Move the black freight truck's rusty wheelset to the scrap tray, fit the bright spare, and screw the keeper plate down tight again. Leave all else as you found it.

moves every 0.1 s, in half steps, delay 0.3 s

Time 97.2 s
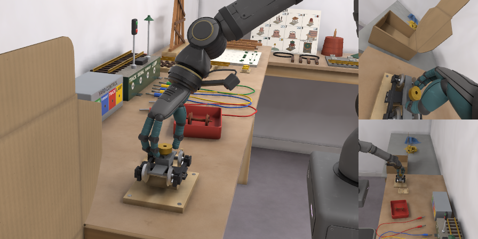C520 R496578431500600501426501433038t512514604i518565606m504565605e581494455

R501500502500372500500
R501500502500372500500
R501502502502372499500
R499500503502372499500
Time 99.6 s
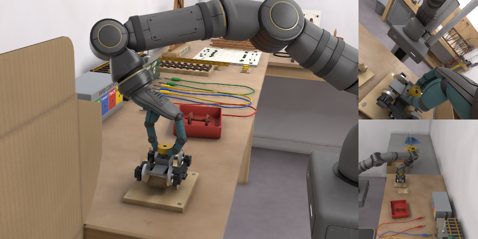C520 R496578432500600500593500463018t513525604i516556605m503554604e546523456

R501498502498626501500t502519494i500486496m501496499
R501498502498628501500t502517495i498488497
R501498502498630501500t502515495i498489497m500497499
R501498502500628500500t502512497i499492498m500498499
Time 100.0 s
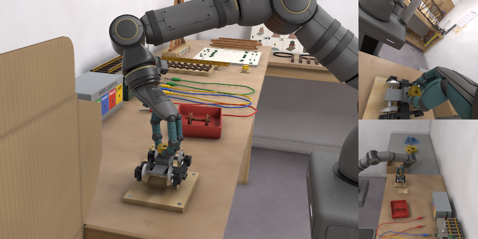C520 R496578432500600501554501416019t512524604i519556605m503554604e553516463

R501498502500628500500t502510497i500493498m500499499
R500498500500628500500t503514496i500491497m500498499
R501500502500626500500t504520493i499487496m500495498
R501500502498618501500t504525491i499484495m500493498
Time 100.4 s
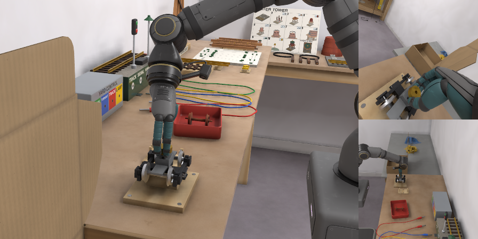C520 R496578432500600500480500402020t512522604i518556605m503555605e568502464

R501500502501608502500t505528488i499482493m500492497
R500498500501596502500t505528489i499481493
R500498500501580502500m501492497
R499498498498568501500t504526490
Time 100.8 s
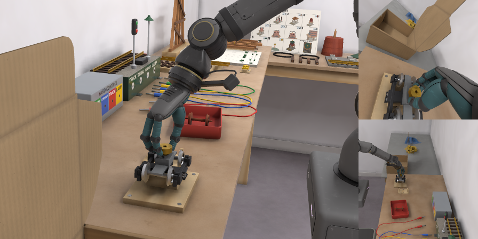C520 R496578432501600500419501442019t512524604i519556605m503555604e582494454

R499498498500562500500t504524491i497483494m501493497
R499500498500564500500t504520493i497485495m500494498
R499500498502572499500t505518494i498487496m500495498
R498498501503580501500t505516495e486504476
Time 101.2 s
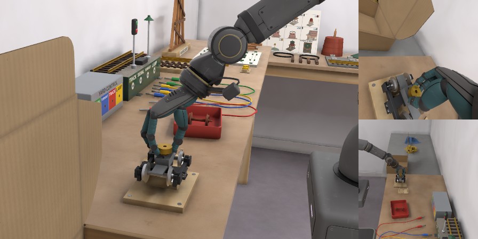C520 R496578432500600500402500482018t512524604i520556605m503555604e589491447

R498498501503590501500t504516495i500487496
R497498499503604501500t503517495i499486496
R496498500503618501500t503520493i499484495m501494498
R496498500503626501500t503522492i499483494
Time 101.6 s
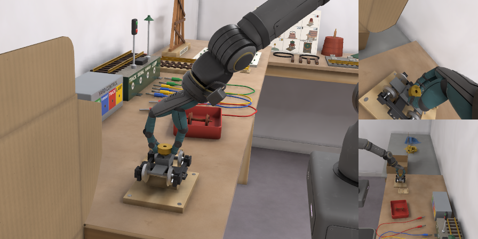C520 R497578432501600499403501524019t513524604i518557605m503555604e588492445

R497498499504628500500i499484495
R497498499503628498500t504522492
R497498502503628498500
R497498502502628499500t504520493i499485495
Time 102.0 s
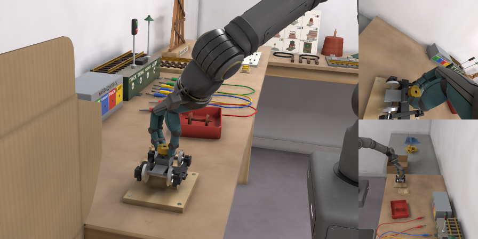C520 R496578431500600498439501579019t513523604i518556605m504554604e580495439

R498498501502628499500
R499498503502628499500t504519494i499487496
R499498503501620497500
R499498503501600497500t504518494m500496498
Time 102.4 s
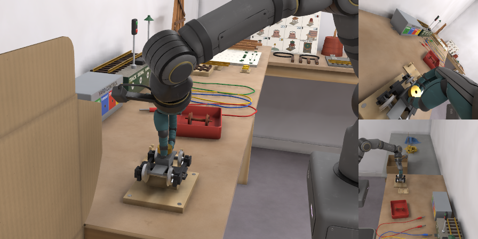C520 R496578431499600499521501598019t512523604i518556605m504555604e565504432

R499498503501572497500
R499498503501540497500
Rt503519494i500486496m500495499
Rt503520493i500485495
